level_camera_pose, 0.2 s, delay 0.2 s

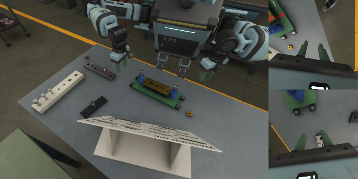R -82 545 586, 0 100 0, -55 0 -84, 49. L 357 519 476, 0 100 0, 94 0 34, 37. Base. Camera 650, -1 79 61, 100 2 0
R479636397500600500445500416049 L589630369500600500594500534037 B500500500

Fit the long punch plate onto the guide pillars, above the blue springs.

R457638406500600500446500416069
